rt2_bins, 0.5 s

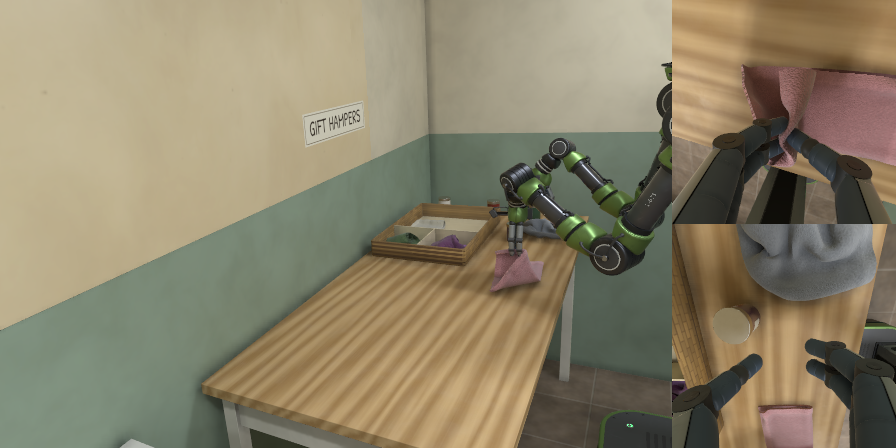R 504 -390 918, 5 1 -100, -100 -7 -5, 42, tips 0 -30 145, 12 29 147, -12 29 147. L 504 -9 890, -1 22 -97, 5 -97 -22, 0, tips 0 11 145, 12 -3 147, -12 -4 147. Base. Camera 215 1605 1500, 47 -83 -29, -88 -47 -8

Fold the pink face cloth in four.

0 128 128 128 128 128 128 170 128 128 128 128 128 128 128 128 128 127 138 120 117 127 128 255 128 128 128 128 128 128 128 128 128 128 128 128
